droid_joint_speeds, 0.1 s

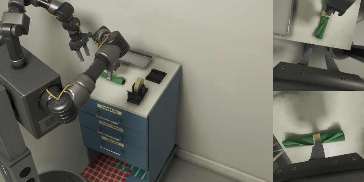R joints 103 -9 -120 76 -61 20 -20, 542 23 31, 0 1 -100, 28 -96 -1, 0. L joints 112 37 -118 114 -53 10 93, 507 192 93, 8 -28 -96, -96 -27 0, 45. Torso joints 727. Base. Camera -454 -1250 1441, 50 53 -69, 71 -70 -2

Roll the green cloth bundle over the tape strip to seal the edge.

[-0.06, -0.18, -0.15, -0.54, 0.02, 0.24, -0.29, 1.00, 0.00, 0.00, 0.00, 0.01, 0.00, 0.00, 0.01, 0.58, 0.000, 0.000, 0.000, 0.00]
